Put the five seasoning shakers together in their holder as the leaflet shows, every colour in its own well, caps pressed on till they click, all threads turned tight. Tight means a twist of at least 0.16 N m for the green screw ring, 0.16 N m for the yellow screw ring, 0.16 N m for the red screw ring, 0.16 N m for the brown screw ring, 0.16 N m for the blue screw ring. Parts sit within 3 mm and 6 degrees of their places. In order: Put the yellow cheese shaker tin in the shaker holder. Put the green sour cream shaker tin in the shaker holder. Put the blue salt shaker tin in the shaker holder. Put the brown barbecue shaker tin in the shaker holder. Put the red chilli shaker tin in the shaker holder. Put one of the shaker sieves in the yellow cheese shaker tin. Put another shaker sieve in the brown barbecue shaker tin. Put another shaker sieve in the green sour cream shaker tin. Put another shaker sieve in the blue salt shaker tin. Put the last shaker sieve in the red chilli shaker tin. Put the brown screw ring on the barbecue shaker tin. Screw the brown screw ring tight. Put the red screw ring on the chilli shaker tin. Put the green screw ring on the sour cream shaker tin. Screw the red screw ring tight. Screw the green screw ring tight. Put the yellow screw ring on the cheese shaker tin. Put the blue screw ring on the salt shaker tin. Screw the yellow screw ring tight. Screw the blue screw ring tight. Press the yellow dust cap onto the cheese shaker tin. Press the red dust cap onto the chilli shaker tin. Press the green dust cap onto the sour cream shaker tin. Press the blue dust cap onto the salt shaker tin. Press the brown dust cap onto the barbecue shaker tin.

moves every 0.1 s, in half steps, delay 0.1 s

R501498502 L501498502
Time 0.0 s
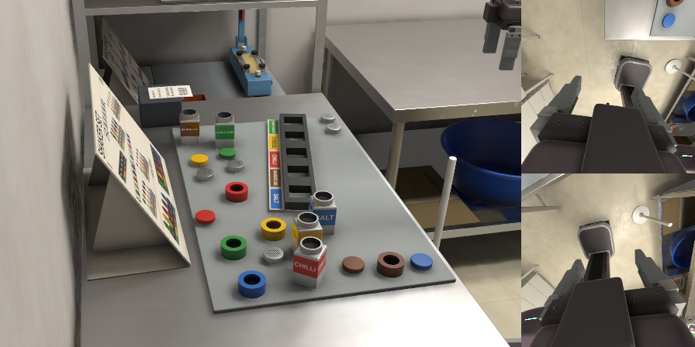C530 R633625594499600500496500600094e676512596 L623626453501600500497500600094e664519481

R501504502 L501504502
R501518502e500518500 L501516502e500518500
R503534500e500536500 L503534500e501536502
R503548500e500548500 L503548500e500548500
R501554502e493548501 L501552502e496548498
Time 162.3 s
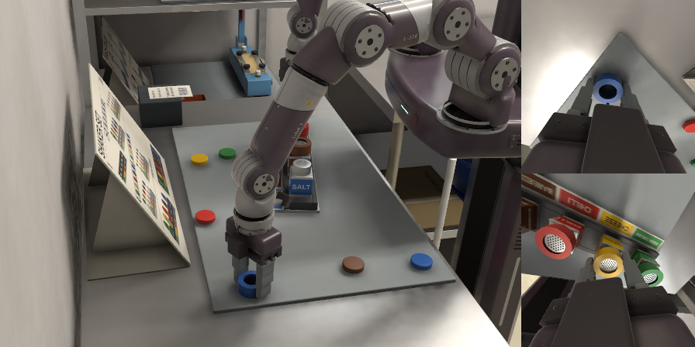C530 R526672620499600501452499587050e552549622 L502694481501600500433501575050e539579499

R501500502498614501500
R500500500498614501500
R500500500498616501500
R501500502500614500500
R501500502500616500500
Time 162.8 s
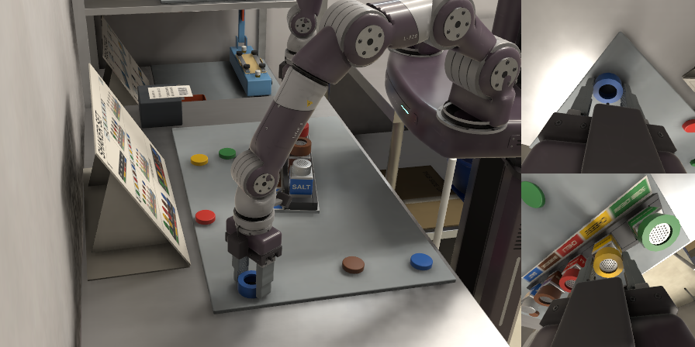C530 R526672620499600500550501586050e551549622 L502694481501600500433501575050e539579499

R503500500501616502500
R503500500500614503500
R503500500498616501500
R501500502498616501500
R501500502500614500510
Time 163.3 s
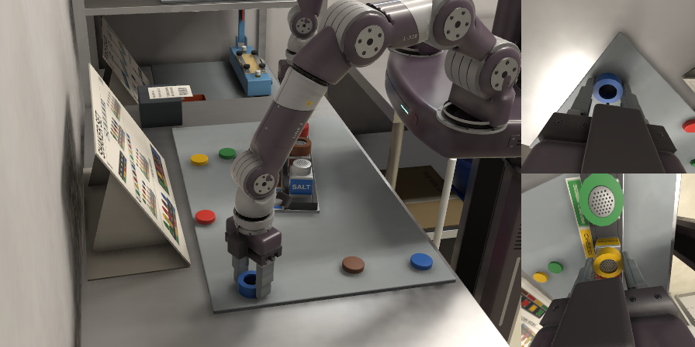C530 R526672620499600500600501499050e551549622 L502694481501600500433501575050e539579499

R501500502500586500500
R501500502500542500500
R503498500500482500500
R503498500500430500500
R501498502500400500500
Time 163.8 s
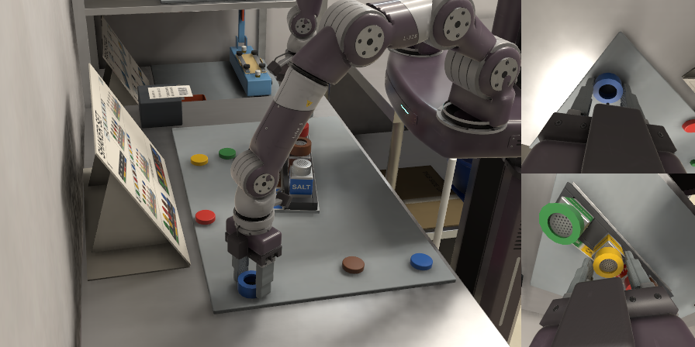C530 R526672620499600500586501449060e551549622 L502694481501600500433501575050e539579499

R501500502500390500500
R501500502500390500500
R503498500501392502500
R503498500501392502500
R501498502500392500500
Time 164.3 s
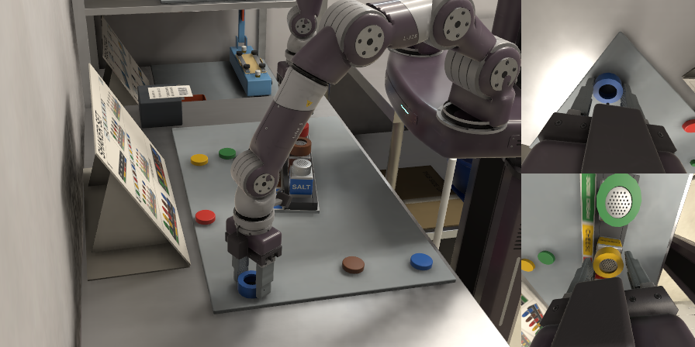C530 R526672620499600500592501540060e551549622 L502694481501600500433501575050e539579499

R501500502502390499500
R501500502500392500500
R503498500500390500500
R501498502500392500500
R501498502502392499500
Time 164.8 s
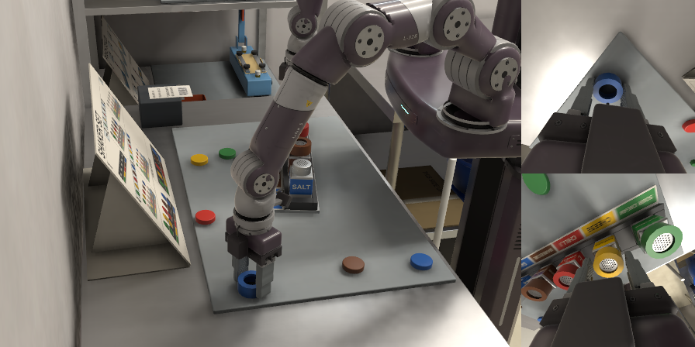C530 R526672620498600500517501599060e551549622 L502694481501600500433501575050e539579499

R501500502502392499500
R503500500500392500500
R503498500500390500500
R501498502501392502500
R501498502501390502500
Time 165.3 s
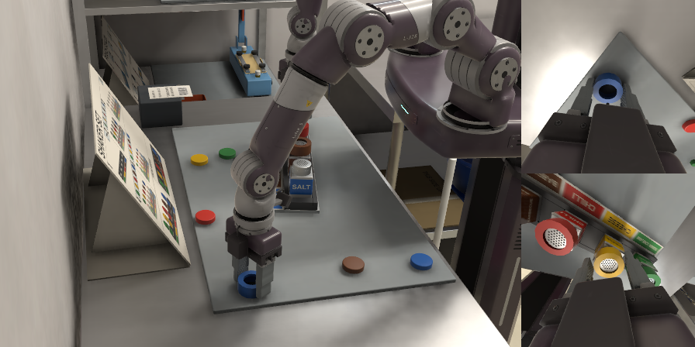C530 R526672620499600500427499568060e551549622 L502694481501600500433501575050e539579499

R503500500500392500500e506504501 Le499502498
R501500502500392500500
R501498502500418500500
R501496502500460500500
hold
